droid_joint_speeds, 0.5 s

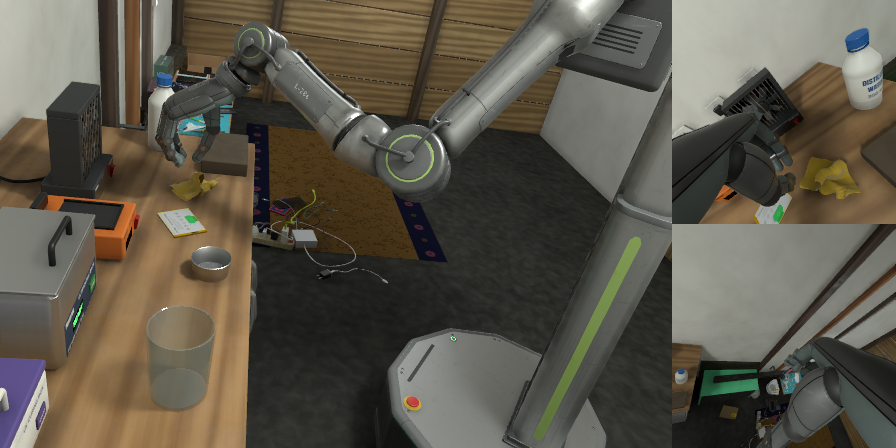R joints 132 14 22 15 -114 20, 673 -21 1725, 0 0 -100, 100 0 0, 114, tips 18 -13 147, 25 124 148, 5 125 149, -15 125 145, -33 123 122. L joints 17 32 95 10 -81 38, 655 507 894, 0 0 -100, -84 -55 0, 10, tips 18 -43 147, 25 -70 148, 5 -71 148, -15 -70 145, -33 -72 130. Torso joints 841. Camera -11 1275 1365, 36 -79 -50, -85 -49 17

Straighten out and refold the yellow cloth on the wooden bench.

[0.00, 0.00, 0.00, 0.00, 0.00, 0.00, 0.00, 0.000, 0.000, 0.000, 0.000, 0.000, 0.000, 0.000, 0.000, 0.000, 0.000, 0.000, 0.000, 0.000, 0.000, 0.000, 0.18, -0.20, -0.25, -0.39, -0.23, 0.47, 1.00, 0.003, -0.035, -0.011, 0.000, 0.020, -0.006, 0.000, 0.015, -0.003, 0.000, 0.009, 0.000, 0.000, 0.009, 0.000, 0.000]
